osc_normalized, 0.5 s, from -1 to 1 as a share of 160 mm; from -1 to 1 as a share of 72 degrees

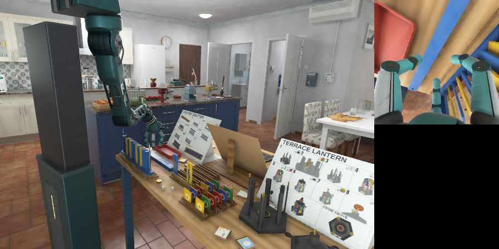R 477 182 103, -1 -1 -100, -97 26 1, 67, tips 0 -42 152, 36 21 152, -36 21 153. Base. Camera -419 -825 589, 75 62 -25, 64 -77 2

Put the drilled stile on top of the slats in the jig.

[0.039, 0.032, -0.169, 0.004, -0.002, 0.015, 0.09, 0.000, 0.000, 0.000, 0.000, 0.000, 0.000, 0.000, 0.000, 0.000, 0.000, 0.000, 0.000]
